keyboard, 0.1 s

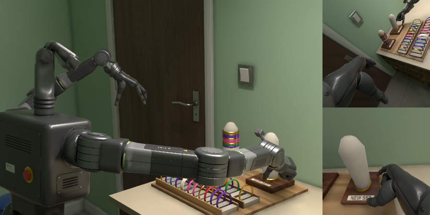R 399 619 1554, -17 79 60, 95 -4 32, 51, tips 15 2 124, 15 92 125, 6 43 74, -10 41 64, -21 40 58. L -145 396 1867, 0 100 0, -99 0 -10, 96, tips 15 12 123, 21 -106 124, 4 -106 125, -13 -107 122, -28 -104 102. Base. Camera 691, -1 22 98, 100 3 0

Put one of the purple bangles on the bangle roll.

R> a8 r8 s7 k3 q1 l1
